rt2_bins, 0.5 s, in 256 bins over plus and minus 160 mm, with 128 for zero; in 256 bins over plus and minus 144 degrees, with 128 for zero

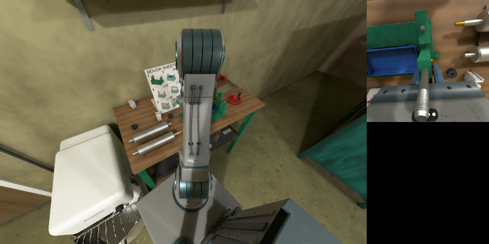R 419 -263 83, 1 0 -100, 14 99 0, 25. Base. Head -38 50. Camera -16 102 635, 51 -40 -76, -62 -78 0

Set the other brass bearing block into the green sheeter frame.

0 128 128 128 128 128 128 167 128 128 128 128 128
